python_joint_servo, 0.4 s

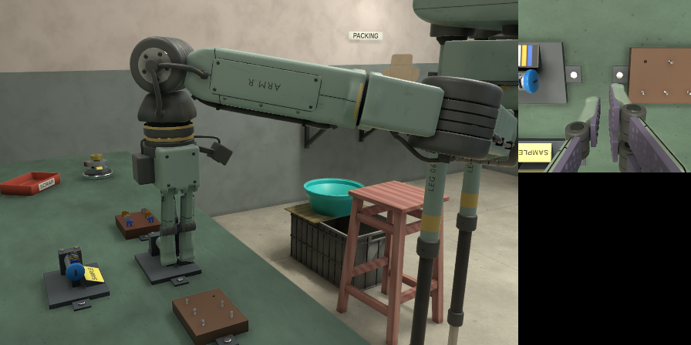R joints -16 102 84 71 81 99 142, 799 -214 896, 0 0 -100, 32 95 0, 8. Torso joints 583. Camera 1151 274 1158, -71 -66 -25, -68 73 0
arm.servo_j([-0.274, 1.774, 1.465, 1.236, 1.414, 1.735, 2.483])
arm.gripper.move(0.008)
torso.move(0.583)

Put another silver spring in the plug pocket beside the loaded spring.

arm.servo_j([-0.333, 1.735, 1.489, 1.215, 1.446, 1.703, 2.571])
arm.gripper.move(0.009)
